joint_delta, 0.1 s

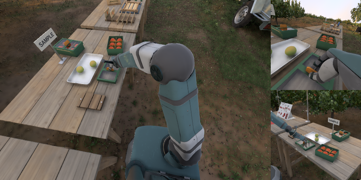R joints -43 28 103 3 45, 510 466 47, -8 51 -86, 99 15 0, 9, tips 15 33 124, 21 56 126, 4 58 125. Torso joints 476. Base. Camera 8 185 594, 53 9 -84, 17 -98 0

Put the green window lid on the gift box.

R501504502494499491t500504500i500494499m500495500 B500500500
